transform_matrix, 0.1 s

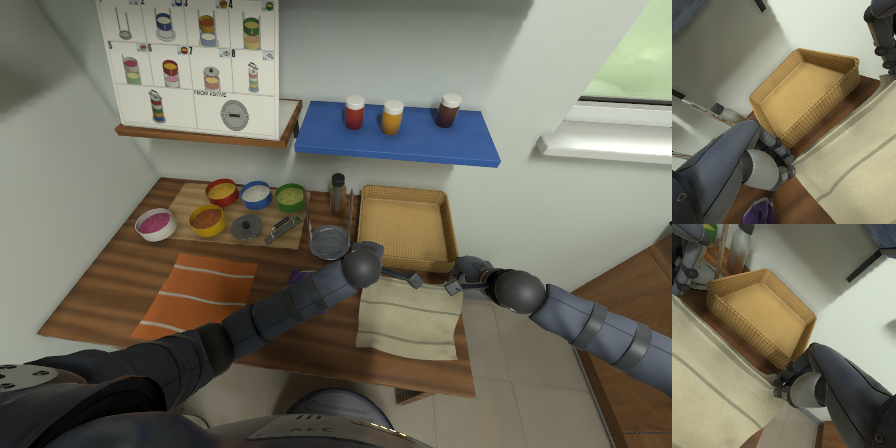R 453 -252 125, -1 -1 -100, 99 12 -1, 0, tips 15 40 126, 22 52 126, 4 48 126, -12 47 122, -28 49 110. L 462 -34 125, -1 0 -100, -99 16 1, 0, tips 15 -36 125, 22 -50 125, 4 -49 126, -13 -46 122, -27 -49 110. Base. Head 8 52. Camera 124 10 751, 61 9 -79, 14 -99 0
right matrix: -0.116 0.993 -0.011 0.453 0.993 0.116 -0.008 -0.252 -0.007 -0.012 -1.000 0.125; gripper: 0.000; thumb: 0.015 0.040 0.126; index: 0.022 0.052 0.126; middle: 0.004 0.048 0.126; ring: -0.012 0.047 0.122; little: -0.028 0.049 0.110
left matrix: -0.157 -0.988 -0.007 0.462 -0.988 0.157 0.002 -0.034 -0.001 0.007 -1.000 0.125; gripper: 0.000; thumb: 0.015 -0.036 0.125; index: 0.022 -0.050 0.125; middle: 0.004 -0.049 0.126; ring: -0.013 -0.046 0.122; little: -0.027 -0.049 0.110
base: 0.000 0.000 0.000
head: 0.140 0.908

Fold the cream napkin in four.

right matrix: -0.117 0.993 -0.013 0.462 0.993 0.117 -0.008 -0.252 -0.006 -0.014 -1.000 0.151; thumb: 0.017 0.059 0.119; index: 0.020 0.043 0.123; middle: 0.004 0.043 0.123; ring: -0.012 0.048 0.122
left matrix: -0.158 -0.987 -0.009 0.471 -0.987 0.158 0.003 -0.035 -0.001 0.009 -1.000 0.151; thumb: 0.017 -0.054 0.119; index: 0.020 -0.040 0.121; middle: 0.004 -0.045 0.124; ring: -0.013 -0.047 0.122
head: 0.142 0.908
